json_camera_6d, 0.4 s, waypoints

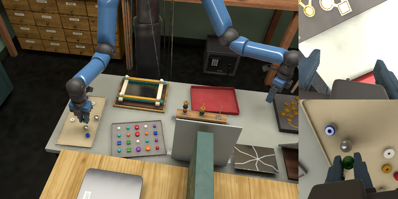R -317 98 1283, -1 68 73, -98 -17 14, 21. L 623 -24 1311, -1 68 73, -71 51 -49, 94. Base. Camera 1078, 0 -68 -73
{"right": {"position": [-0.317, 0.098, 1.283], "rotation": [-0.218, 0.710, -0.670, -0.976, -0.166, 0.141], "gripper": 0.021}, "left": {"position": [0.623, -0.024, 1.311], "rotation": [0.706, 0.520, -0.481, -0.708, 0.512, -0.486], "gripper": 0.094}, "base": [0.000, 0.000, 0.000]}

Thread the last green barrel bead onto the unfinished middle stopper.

{"right": {"position": [-0.222, 0.071, 1.263], "rotation": [-0.311, 0.697, -0.646, -0.950, -0.230, 0.210], "gripper": 0.011}, "left": {"position": [0.623, -0.024, 1.311], "rotation": [0.706, 0.520, -0.481, -0.708, 0.512, -0.486], "gripper": 0.094}, "base": [0.000, 0.000, 0.000]}
